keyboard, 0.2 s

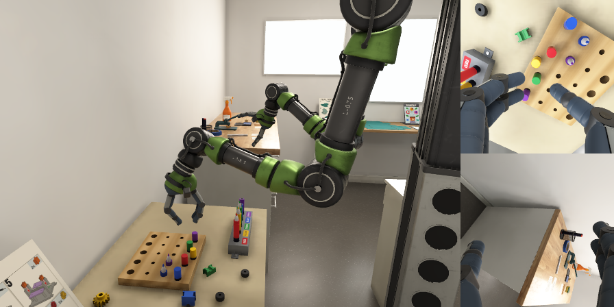R 84 273 1354, -62 54 56, -40 -84 37, 126, tips 0 -75 146, 12 74 147, -12 74 147. L -127 428 792, 11 99 4, -96 11 -27, 30, tips 0 24 146, 12 -23 146, -12 -23 146. Base. Camera 594, 0 28 96, 100 0 0

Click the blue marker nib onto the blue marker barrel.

L> a27 f20 s31 k1 q5 j1
